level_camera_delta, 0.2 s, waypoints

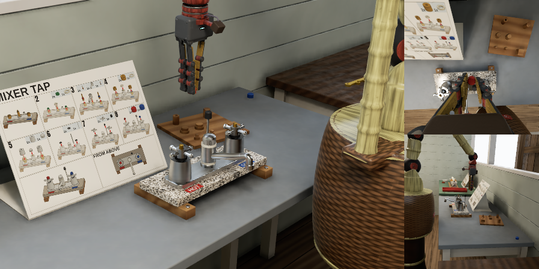R -1 569 1623, 0 100 1, 68 -1 74, 19. Base. Camera 810, 2 40 92, 100 -4 0

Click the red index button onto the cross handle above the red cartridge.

R494501442499500500481 B500500500
